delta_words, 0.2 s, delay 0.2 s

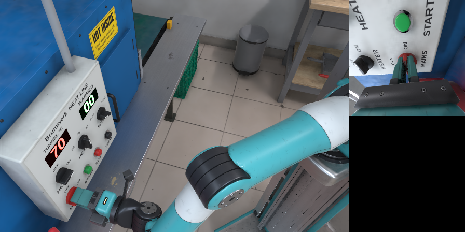R -243 704 315, -95 0 31, 3 99 10, 9. Camera 1745, 0 77 64, 100 -1 0

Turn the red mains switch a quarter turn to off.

R right 0 tipaway 43 tipright 14 close 9
